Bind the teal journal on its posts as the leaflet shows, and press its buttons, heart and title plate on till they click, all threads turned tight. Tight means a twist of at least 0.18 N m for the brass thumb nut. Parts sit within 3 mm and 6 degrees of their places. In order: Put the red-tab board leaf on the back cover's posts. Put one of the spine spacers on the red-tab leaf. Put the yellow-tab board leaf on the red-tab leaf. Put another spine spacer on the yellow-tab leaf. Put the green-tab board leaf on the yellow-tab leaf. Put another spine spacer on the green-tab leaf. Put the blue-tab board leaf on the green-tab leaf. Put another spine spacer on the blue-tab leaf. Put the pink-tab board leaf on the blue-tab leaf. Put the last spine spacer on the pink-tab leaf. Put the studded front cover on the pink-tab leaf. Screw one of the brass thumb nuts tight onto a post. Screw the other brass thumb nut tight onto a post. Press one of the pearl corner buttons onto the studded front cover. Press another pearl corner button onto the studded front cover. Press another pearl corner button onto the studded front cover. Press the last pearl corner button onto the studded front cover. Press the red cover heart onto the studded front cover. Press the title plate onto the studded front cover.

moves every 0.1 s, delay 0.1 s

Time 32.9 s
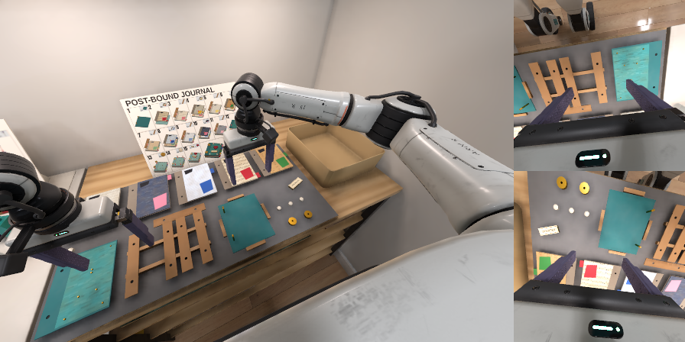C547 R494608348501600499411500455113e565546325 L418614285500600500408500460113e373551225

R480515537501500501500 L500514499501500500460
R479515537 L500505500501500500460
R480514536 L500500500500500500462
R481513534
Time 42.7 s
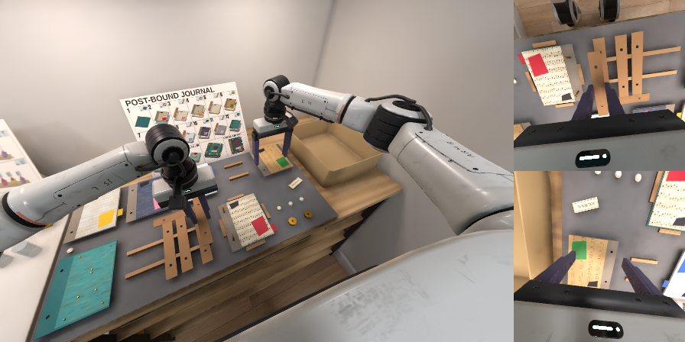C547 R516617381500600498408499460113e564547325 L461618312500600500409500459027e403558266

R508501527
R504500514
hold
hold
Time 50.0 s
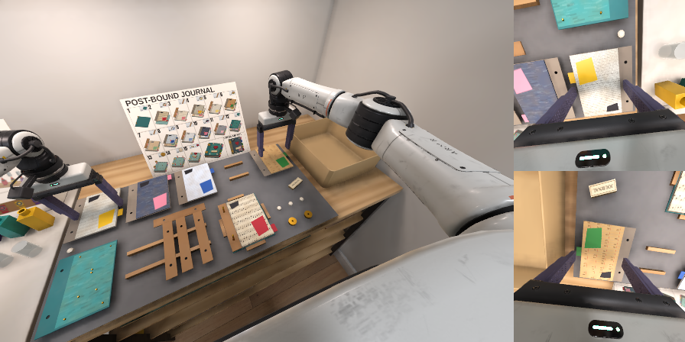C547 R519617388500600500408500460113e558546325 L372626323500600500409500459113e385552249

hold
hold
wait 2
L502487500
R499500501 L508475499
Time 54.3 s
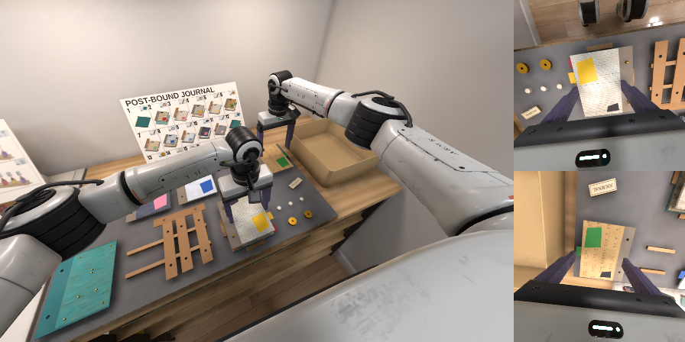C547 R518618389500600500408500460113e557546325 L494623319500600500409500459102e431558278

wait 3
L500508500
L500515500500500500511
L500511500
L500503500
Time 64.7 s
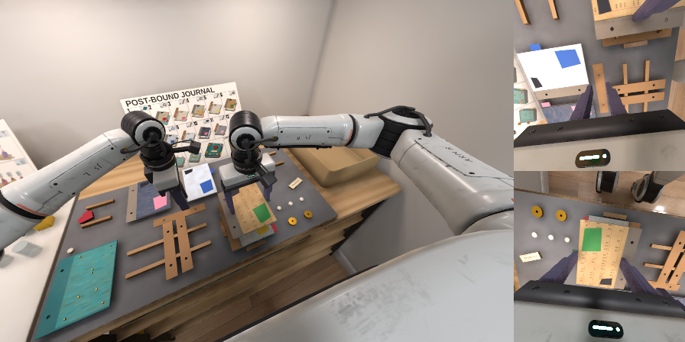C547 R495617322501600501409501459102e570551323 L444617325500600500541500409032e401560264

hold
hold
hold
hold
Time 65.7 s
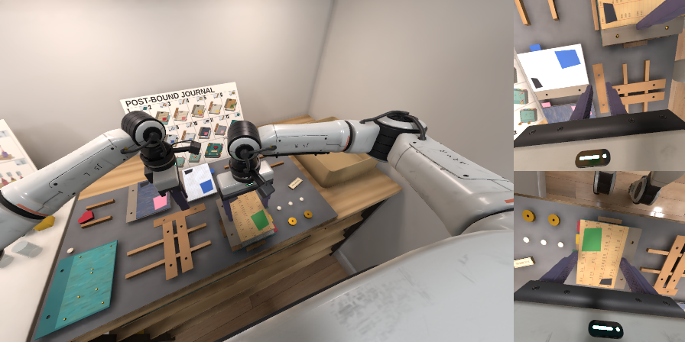C547 R494621319500600501409500459102e569554323 L444617325500600500541500409032e401559264

R500506500
hold
hold
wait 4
R500505500 L500510499
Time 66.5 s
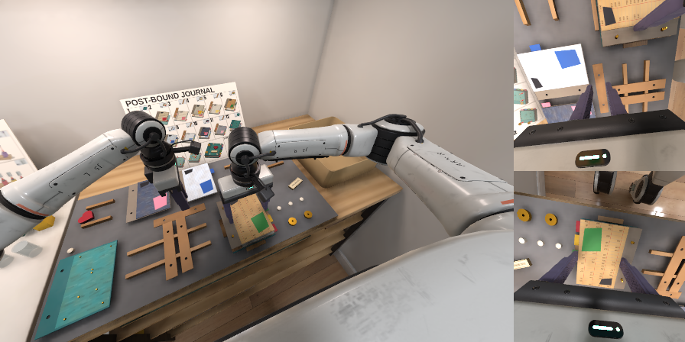C547 R494623319500600501409500459102e569555323 L444617325500600500541500409032e401559264

R500510500 L500519499
R500508500 L500521499
L500519499
L500517500e502511497
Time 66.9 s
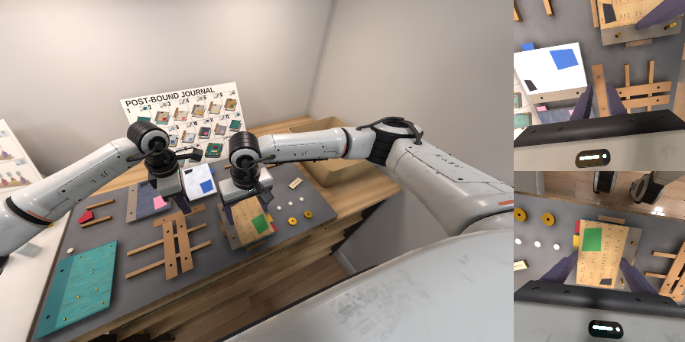C547 R494626319500600501409500459102e569556322 L444625324500600500541500409032e402563262

L500514500
L500508500
hold
hold
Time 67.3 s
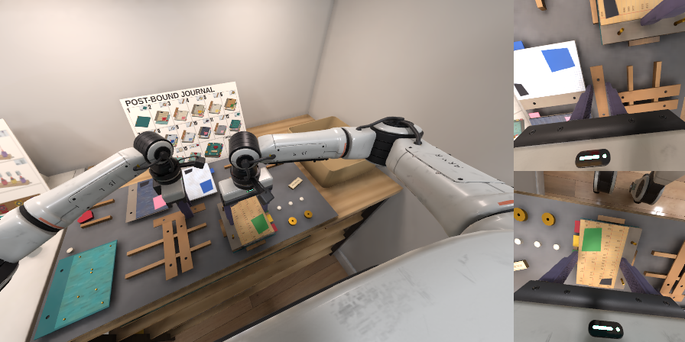C547 R494625319500600501409500459102e569556323 L444629324500600500541500409032e402565262

R500500500499499500511 L500500500501500500485
hold
R500500500500500500500
hold
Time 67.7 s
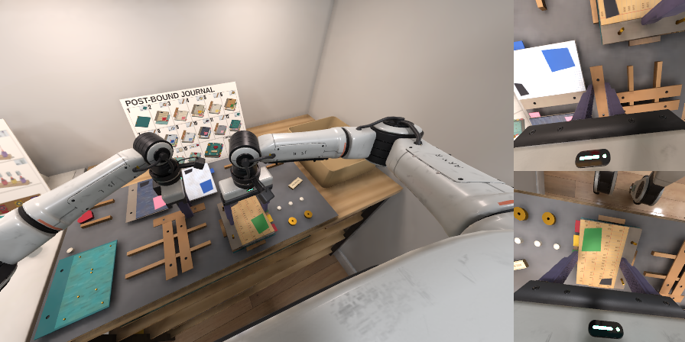C547 R494625319500600500409500459113e569556322 L444629324500600501541501409027e402565262

hold
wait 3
R501488501
R504477503 L500498500
R514479512 L501486499
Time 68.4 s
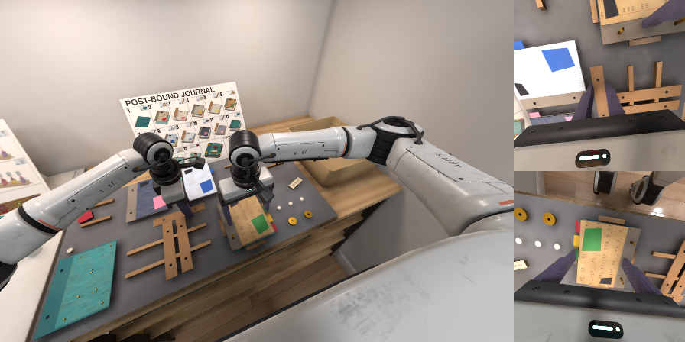C547 R494622319500600500409500459113e570554323 L444629324500600500541500409027e402565261

R525487522 L503474499500502500500
R533493530 L509469496499512501500
R536498533 L518471491499522500500
R538501533 L526483487500530500500
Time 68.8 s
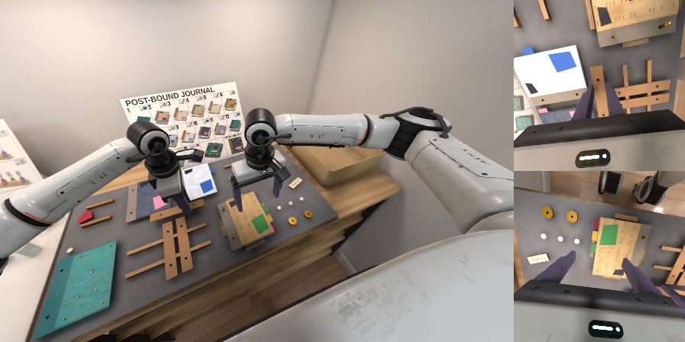C547 R506617330499600500409500459113e583550321 L447618323500600500529501404027e402560264

R538501533 L530495484500536500500
R536500533 L533500483499539500500
R534500531 L533501483499539500500
R527500525 L532501483499539500500
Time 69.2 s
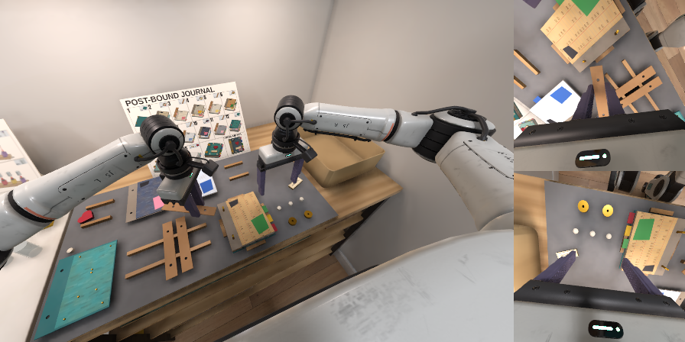C547 R520617343499600500409499459113e591549318 L459616317500600501481501402027e404559266

R519500517 L533500483499539500500
R510500509 L533500483500539500500
L531502484500538500500e516502508
L525505487499531499500
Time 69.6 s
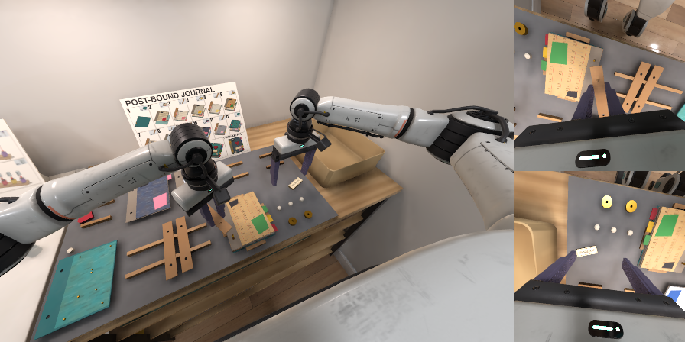C547 R529617351499600500409499459113e596548315 L475616309499600501423500436027e412558271

L518507491499522499500
L510505495500511500500
hold
hold
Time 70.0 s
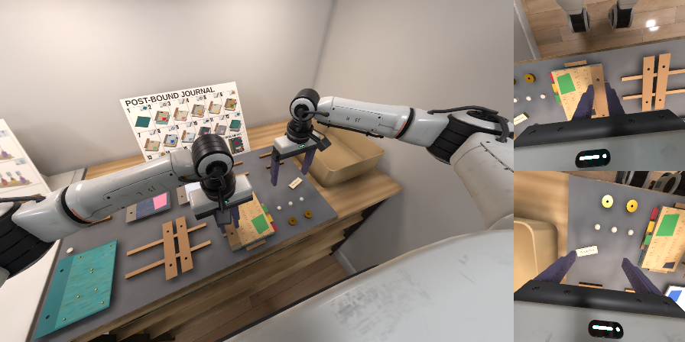C547 R529617351500600500409500459113e596548316 L482618305499600500409499459027e415559272

hold
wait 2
L500501500
L500505500
L500509500
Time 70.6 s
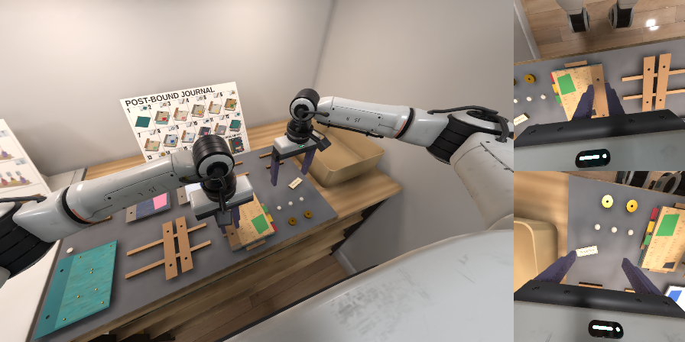C547 R529617351500600500409500459113e596548316 L482618305500600500409500459027e415559272

L500511500
L500510500
L500506500
hold
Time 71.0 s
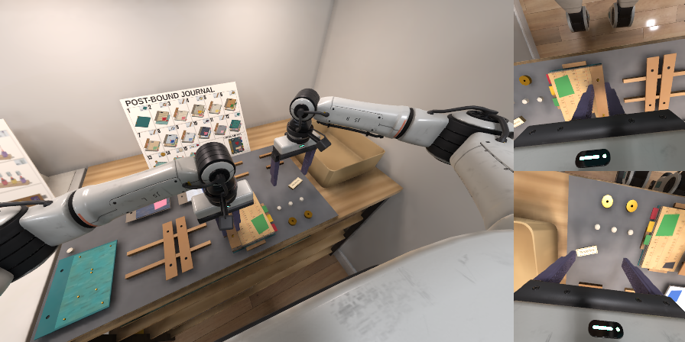C547 R529617351500600500409500459113e596548316 L482623305499600500409499459027e415561271

hold
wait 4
L500503500
L500507500500501500510
L500505500500501500507
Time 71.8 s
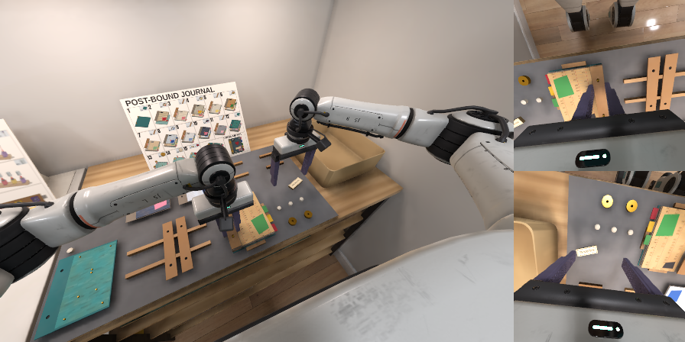C547 R529617351500600500409500459113e596548316 L482624305500600500409500459027e415562271

hold
hold
hold
hold
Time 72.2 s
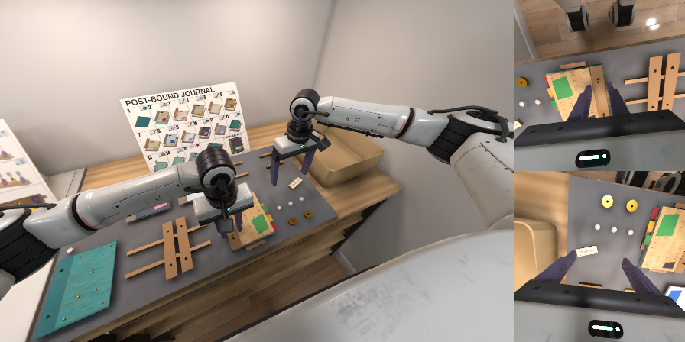C547 R529617351500600500409500459113e596548316 L482625305500600500409500460034e415562271

L500499500
L499488501
L497478504500500500540
L490481513500500500540
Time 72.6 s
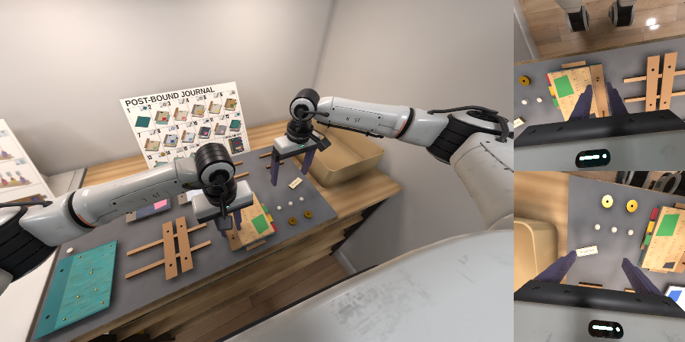C547 R529617351500600500409500459113e596548316 L481620306500600500409500460034e415559272

L483489523500500500540
L475495533500499500540
L471499540500500500540
L470500542500500499540
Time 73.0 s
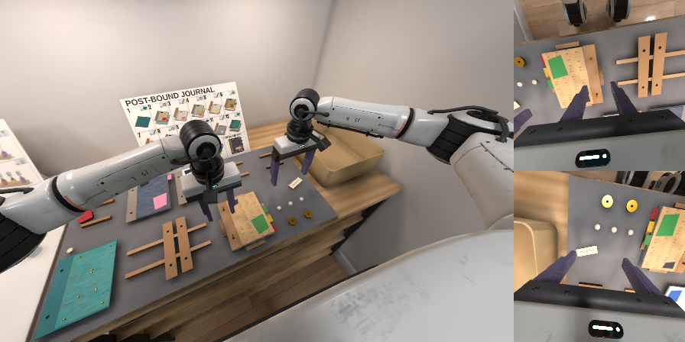C547 R529617351500600500409500459113e596548316 L471617320500600500409500459074e413555272

L470501541500500500539
L469501542
L469501542
L470500541
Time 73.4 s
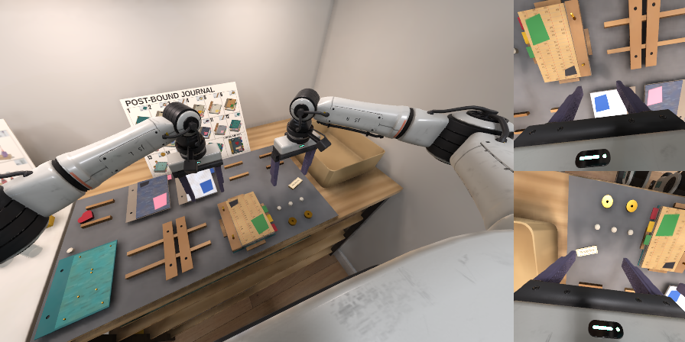C547 R529617351500600500409500459113e596548316 L457617338500600499409500459103e417551275

L472500539
L478500531
L485500522
L492501512
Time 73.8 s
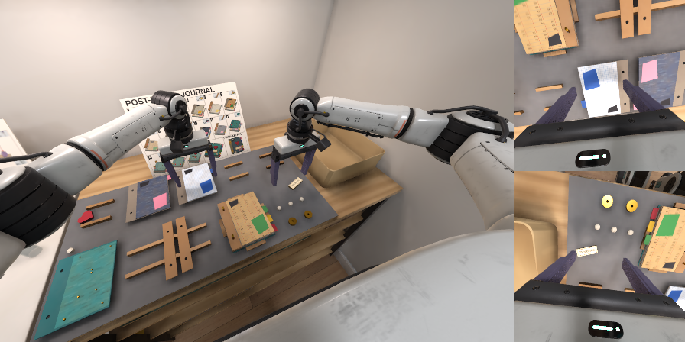C547 R529617351500600500409500459113e596548316 L447617351500600499409500459113e428547279

hold
hold
L500500501501500500500
hold
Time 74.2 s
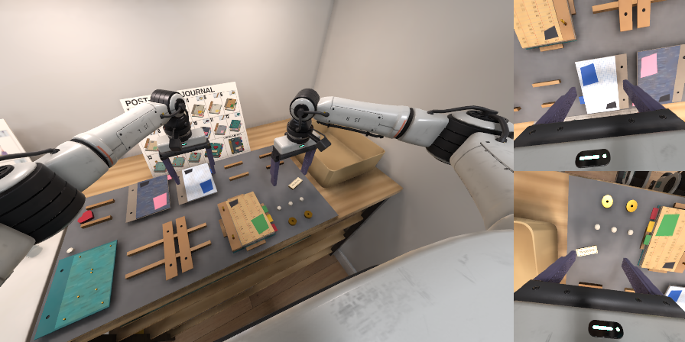C547 R529617351500600500409500459113e596548316 L446617352500600500409500459113e428547279

hold
hold
L501509500
L502518500
L501521500
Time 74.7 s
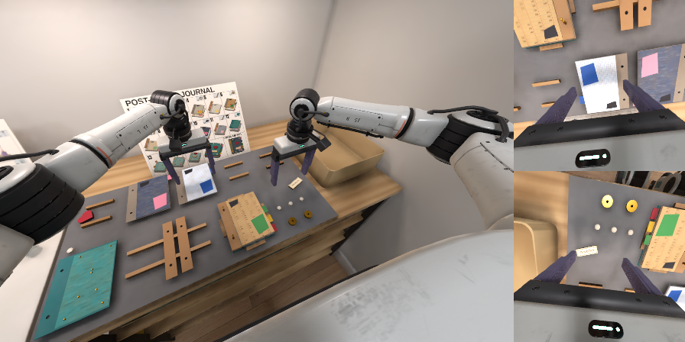C547 R529617351500600500409500459113e596548316 L446620352500600500409500459113e429549279

L500518501
L500510501
hold
L500500500
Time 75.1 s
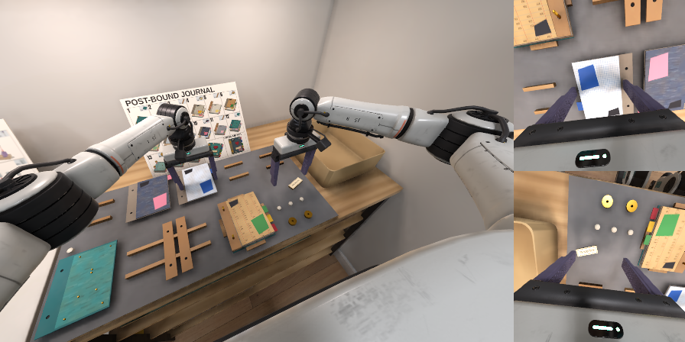C547 R529617351500600500409500459113e596548316 L446626353500600500409500459113e431551279

L500500500500499500478
hold
L500500500500500500500
hold
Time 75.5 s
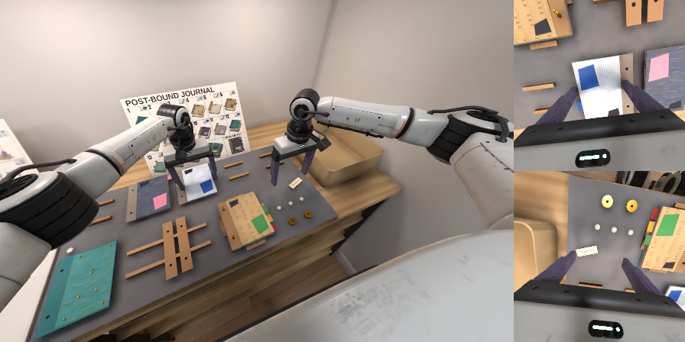C547 R529617351500600500409500459113e596548316 L446626353500600500409500459104e431551279

hold
hold
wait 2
L500488500
L502477498
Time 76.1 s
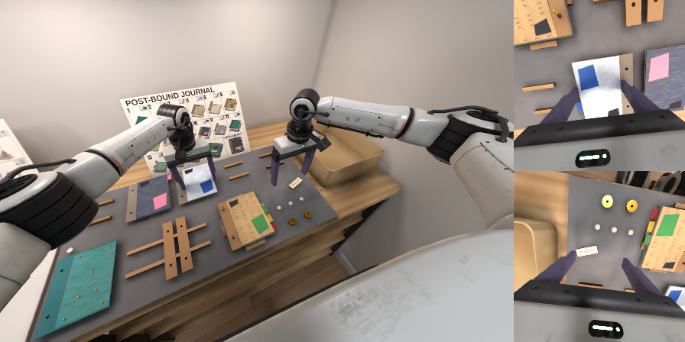C547 R529617351500600500409500459113e596548315 L446624352500600500409500459102e430550279

L510475492
L520479485
L529488478e486504495
L535496472
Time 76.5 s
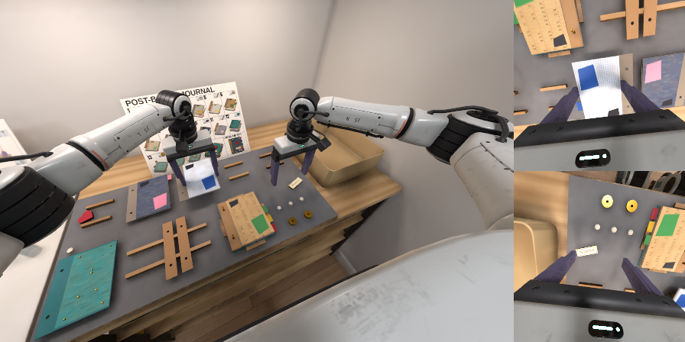C547 R529617351500600500409500459113e596548316 L455615347500600501409500459102e423549278

L538500470
L538500471
L539501471
L539500470
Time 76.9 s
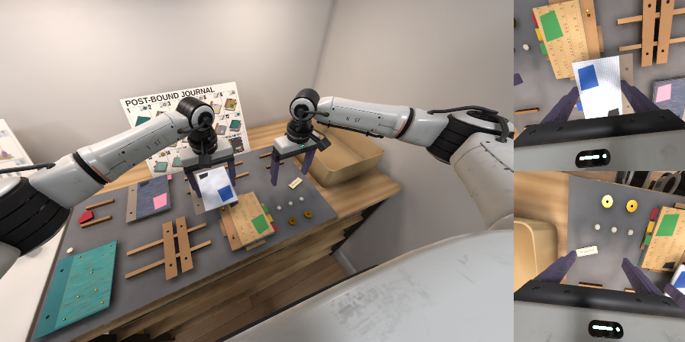C547 R529617351500600500409500459113e596548316 L472615334500600501409500459102e422552277

L539500470
L538500471
L535501473
L530502477
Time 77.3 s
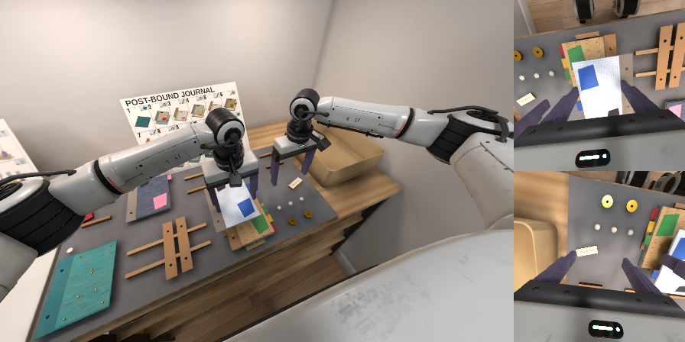C547 R529617351500600500409500459113e596548316 L488615321500600500409500459102e427554278

L522505483e512508501
L514507489
L507504495
L502501499
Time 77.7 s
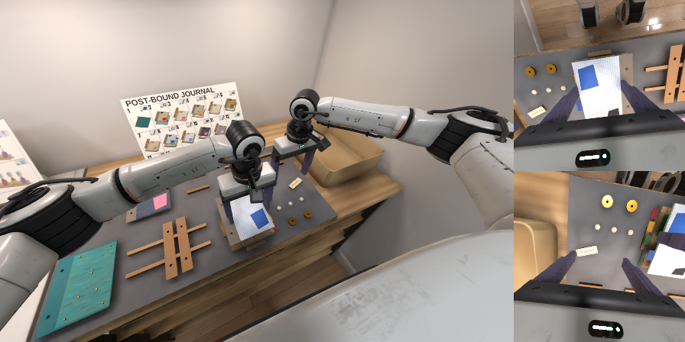C547 R529617351500600500409500459113e596548316 L495618316500600500409500459102e430557278

hold
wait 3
L500501500
L500505500
L500509500
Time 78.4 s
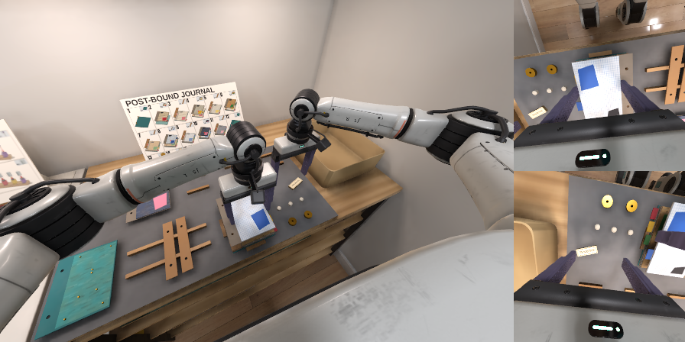C547 R529617351500600500409500459113e596548316 L496619316500600500409500459102e431557278

L499511500
L500510500
L500506500
hold
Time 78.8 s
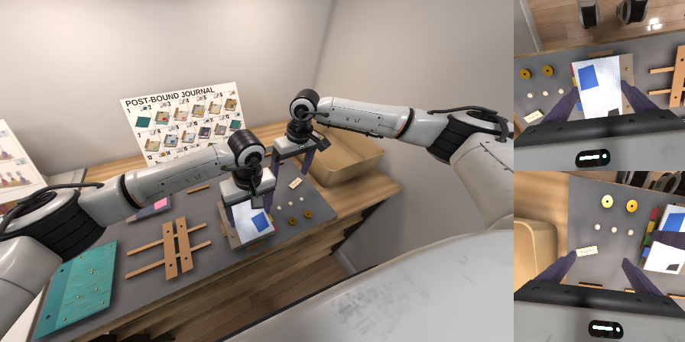C547 R529617351500600500409500459113e596548316 L496623316500600500409500459102e431559278

hold
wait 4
L500503500
L500506501500500500511
L500505500
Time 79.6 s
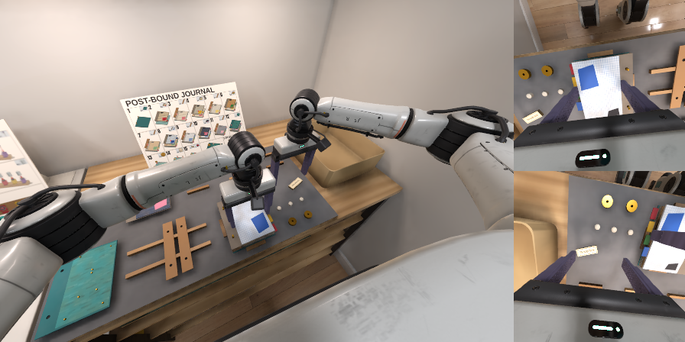C547 R529617351500600500409500459113e596548316 L495624316500600500409500459102e431560277

hold
L500500500
L500498500
L498488499
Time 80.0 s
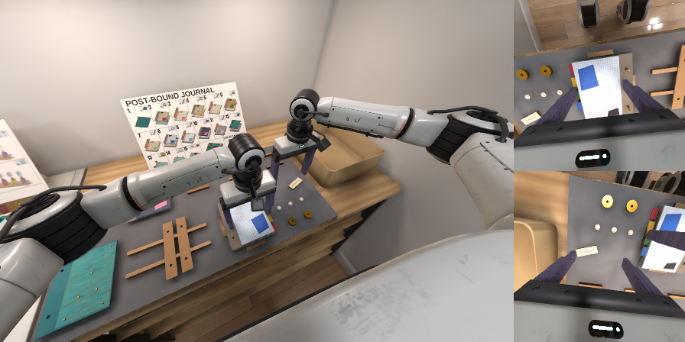C547 R529617351500600500409500459113e596548316 L495624316500600500409500459113e431560277

L493479498500500500460
L479482493500500500460
L465490487500500500460
L455496484500500500460e456503483
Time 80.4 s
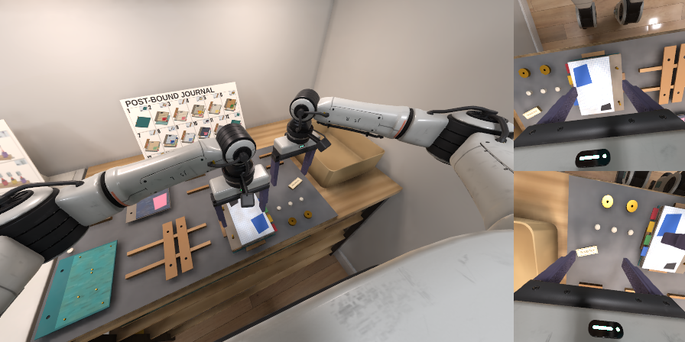C547 R529617351500600500409500459113e596548315 L486617312500600501409500459088e421557275

L452500482500500500460e456505479
L451501482499500500460
L450501482499500501460
L451501482499500501473
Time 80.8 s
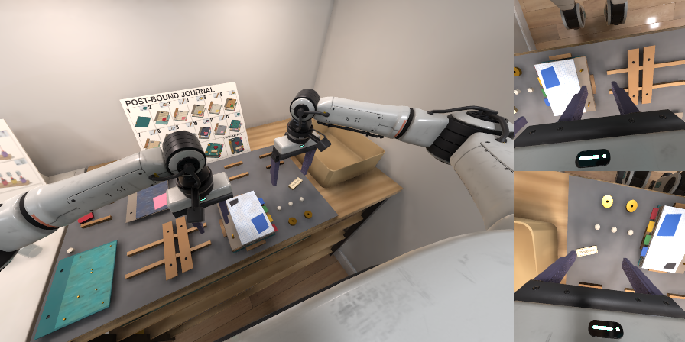C547 R529617351500600500409500459113e596548316 L465617305500600501409501459037e401557264

L454501483
L464501486
R500500500500500499500 L475500491
L487500496
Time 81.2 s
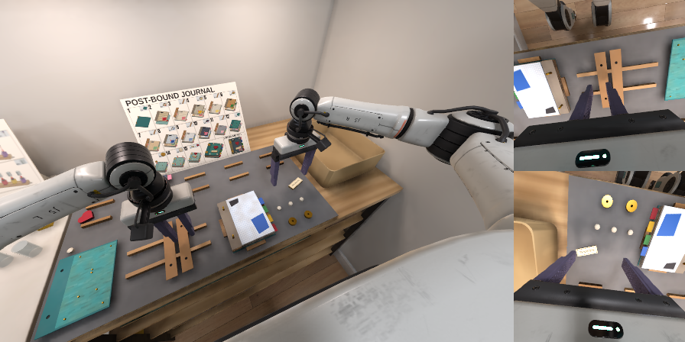C547 R529617351500600500409500459113e595548316 L449617298500600501409501459031e389556253

hold
hold
hold
L500500500
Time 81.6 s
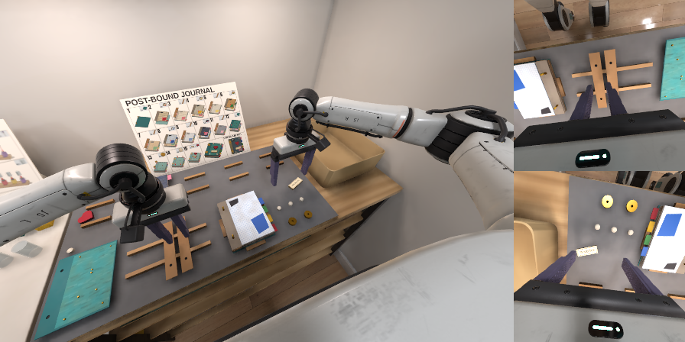C547 R529617351500600500409500459113e595548316 L448617298500600500409500459031e388556252

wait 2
L501505501497500506504
L501510501495500511500
L501512502495500512500e522496523
L501510501495500511500e520491521
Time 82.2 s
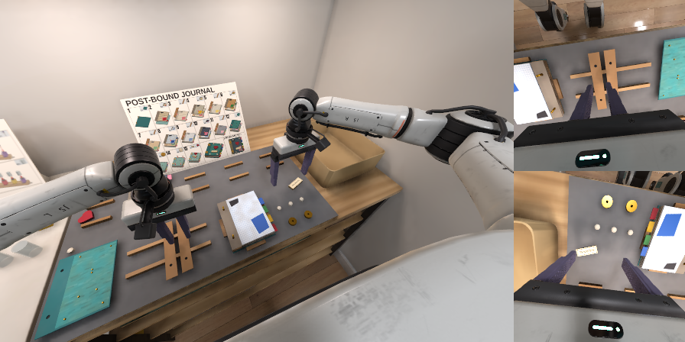C547 R529617351500600500409500459113e595548316 L448620298489599495409488459035e395556259

L500505500497500507500e512493513
L500502500e504498504
L500505500
L500510500
